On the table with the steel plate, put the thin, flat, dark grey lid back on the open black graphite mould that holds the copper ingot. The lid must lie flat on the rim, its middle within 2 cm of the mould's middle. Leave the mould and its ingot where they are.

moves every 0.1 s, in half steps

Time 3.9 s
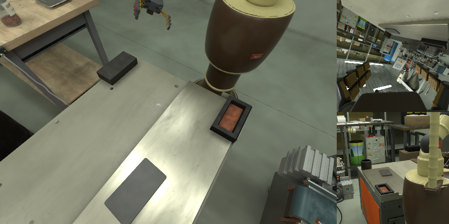C559 R489595421507506400590543509132e518492481

R501498499
R501498490502498504500
R502500474503496508500
R501504458507492512500
R501506446509490517500
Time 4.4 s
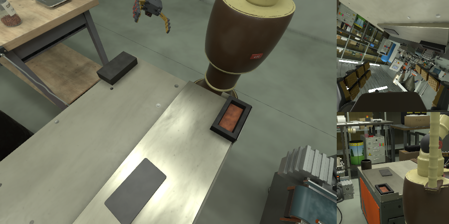C559 R489596415511510401586549515132e518491477

R499506439511488521500
R501510429512486525500
R499512419514484526500
R500512415515484528500
R499512414514484529500
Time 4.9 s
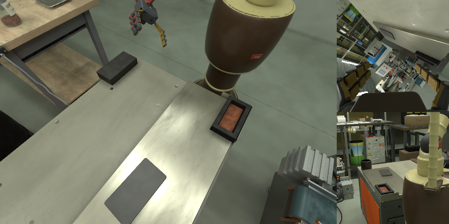C559 R488600394521526406569565533132e517487460

R499512414515484531500
R497514415515484531500
R499512417514484529500
R499512417515484528500
R497512415515484531500
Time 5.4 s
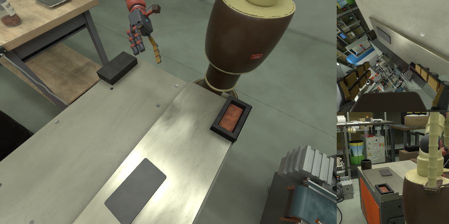C559 R487605370527544414542574552132e520483441

R497512415515484531500
R497512415514486529500
R496512417514486529500
R497514418514484529500
R496514419514484529500
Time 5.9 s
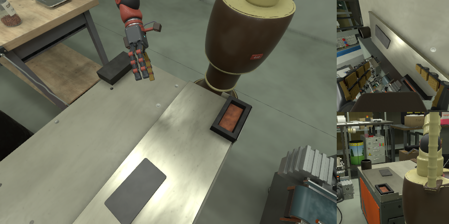C559 R486609349525561425515575565132e526481423

R496514419514484529500
R496514419515484531500
R497516418515484531500
R497516418514484529500
R496516419512484531500
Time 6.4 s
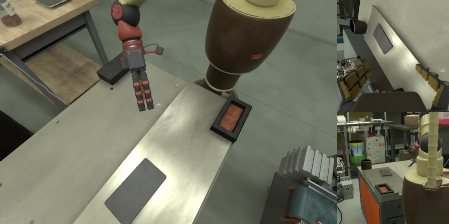C559 R485615324517577439481563575132e532483406

R496516419512484531500
R496516419514484529500
R496518419514484529500
R496518419512486531500
R495520421514484532500
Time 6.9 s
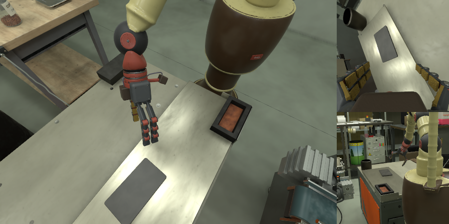C559 R483621301503587451453544577132e538489390

R495520421514484532500
R495524421514484529500
R493526422514484529500
R493528425512484531500
R493528428512486531500
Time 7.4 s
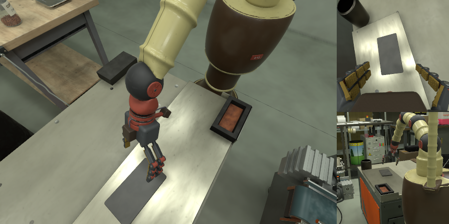C559 R481629279485592463432518571132e544502374

R494530437512486528500
R494530445511488524500
R494532459508492518500
R492530471503494514500
R494526483
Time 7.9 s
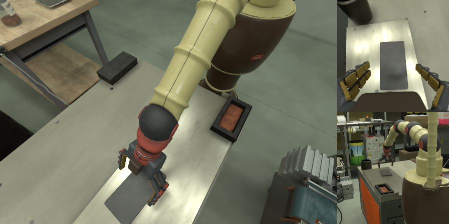C559 R480638265473591468424501565132e548520364

R496520493500500503500
R499512499
R500504503
hold
hold
hold
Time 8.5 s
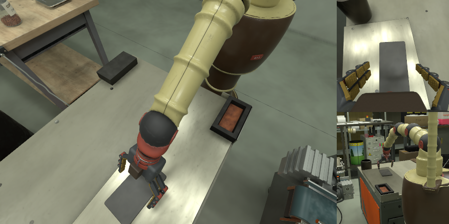C559 R479641264473591468424500565132e549525363

hold
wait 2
R503494506
R503490506
hold
hold
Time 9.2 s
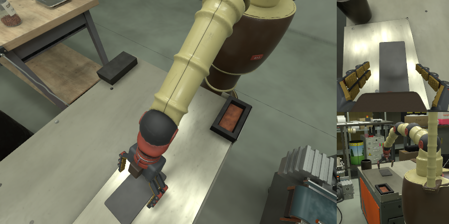C559 R479641264473591468424500565132e548524363

hold
hold
R497516497
R491536492499498501500
R494552495
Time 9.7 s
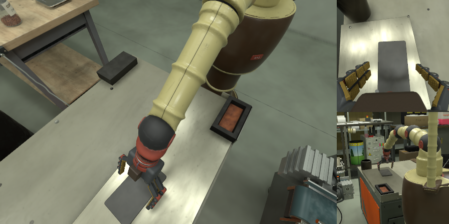C559 R478647263473591468424500565132e548531362

R497548497
R501532501
R503516503
R503502503
hold
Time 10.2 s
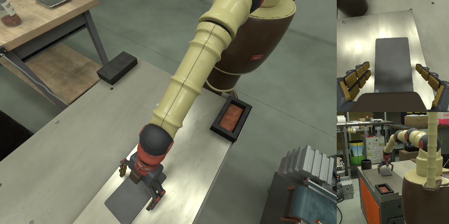C559 R477654262473590467424500564132e548540362

hold
R503496506500500500460
hold
hold
hold
hold
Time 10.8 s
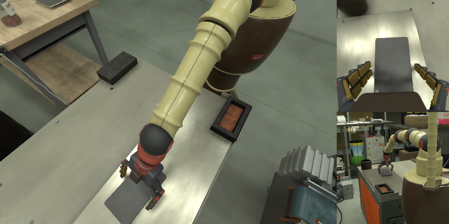C559 R477654262473591468424500564123e548540362

hold
hold
hold
hold
hold
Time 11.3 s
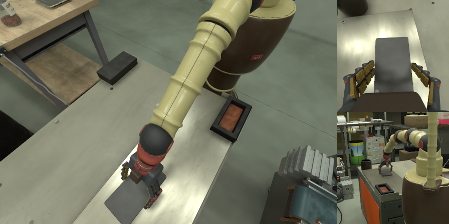C559 R477654262473591467424500564111e548540362

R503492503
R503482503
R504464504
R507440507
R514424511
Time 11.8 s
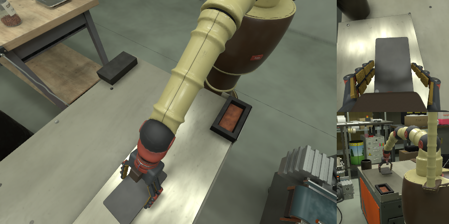C559 R478649263473590467424500564111e548533362

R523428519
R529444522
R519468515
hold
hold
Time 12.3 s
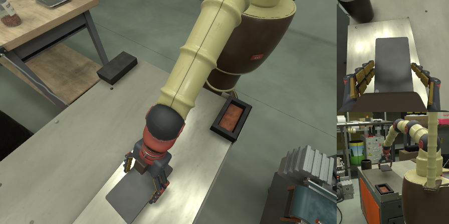C559 R482638266473591468424500565111e550518363

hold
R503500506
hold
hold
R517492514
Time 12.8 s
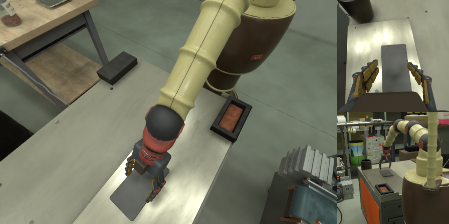C559 R483638266473591468424500565092e550519363

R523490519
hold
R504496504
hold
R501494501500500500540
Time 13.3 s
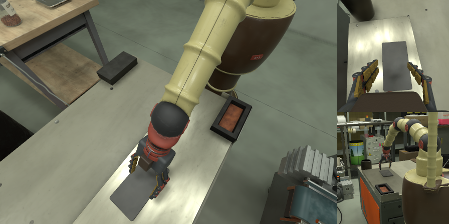C559 R485638268473591468424500565092e551515364

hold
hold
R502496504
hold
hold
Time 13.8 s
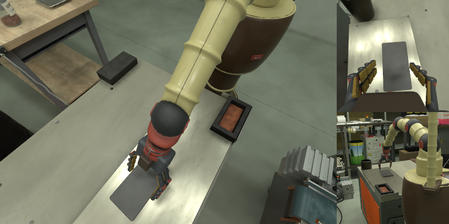C559 R485638268473590468424500565107e551514364

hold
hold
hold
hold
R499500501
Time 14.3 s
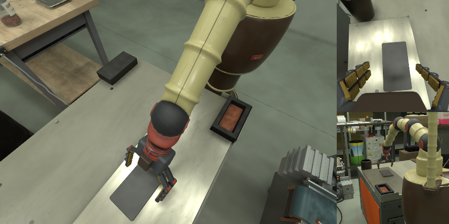C559 R485638268472590467424500565132e551514364

R486512498500498500500
R479530496500496500500
R480548498500496500500
R489554500500496500500
R496546502
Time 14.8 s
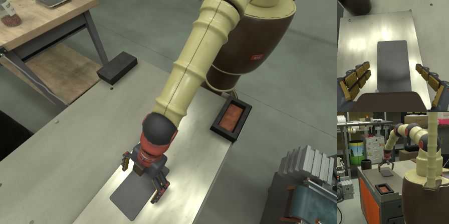C559 R480649267474591468422500562132e548527363

R500532503
R503520503
R503510503
hold
hold
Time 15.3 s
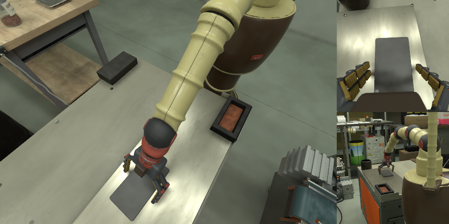C559 R480654267474591467422500562132e548533363

hold
hold
R500494503500500500460
hold
hold
R503496503
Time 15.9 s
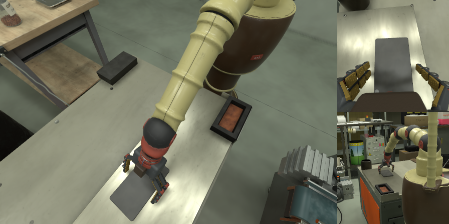C559 R480654267474591467422500562132e548533363

hold
hold
hold
hold
hold
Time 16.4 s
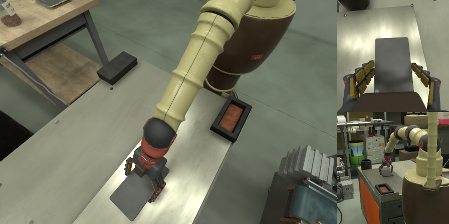C559 R480654267474591467422500562112e548533363

hold
hold
hold
R503490503
R503476503
